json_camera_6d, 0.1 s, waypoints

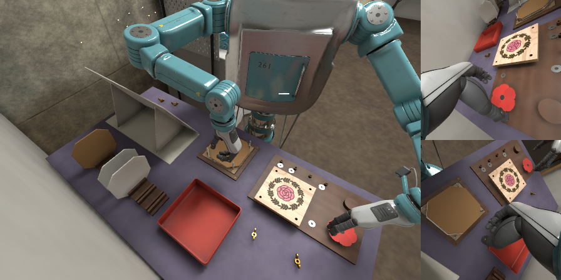R 24 33 663, -46 37 81, 71 70 9, 18, tips 15 31 124, 21 63 125, 4 64 125. L 387 237 558, 3 64 77, 99 -13 7, 89, tips 15 5 124, 21 -99 125, 4 -99 125. Base. Camera 656, -3 -64 -77
{"right": {"position": [0.024, 0.033, 0.663], "rotation": [0.532, -0.617, 0.580, 0.712, 0.696, 0.088], "gripper": 0.018, "thumb": [0.015, 0.031, 0.124], "index": [0.021, 0.063, 0.125], "middle": [0.004, 0.064, 0.125]}, "left": {"position": [0.387, 0.237, 0.558], "rotation": [-0.144, -0.758, 0.636, 0.989, -0.131, 0.069], "gripper": 0.089, "thumb": [0.015, 0.005, 0.124], "index": [0.021, -0.099, 0.125], "middle": [0.004, -0.099, 0.125]}, "base": [0.000, 0.000, 0.000]}

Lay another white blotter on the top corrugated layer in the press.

{"right": {"position": [-0.027, 0.034, 0.646], "rotation": [0.544, -0.621, 0.564, 0.749, 0.663, 0.007], "gripper": 0.018, "thumb": [0.015, 0.030, 0.124], "index": [0.021, 0.064, 0.125], "middle": [0.004, 0.064, 0.125]}, "left": {"position": [0.387, 0.237, 0.558], "rotation": [-0.150, -0.756, 0.638, 0.988, -0.136, 0.071], "gripper": 0.090, "thumb": [0.015, 0.006, 0.124], "index": [0.021, -0.098, 0.125], "middle": [0.004, -0.099, 0.125]}, "base": [0.000, 0.000, 0.001]}
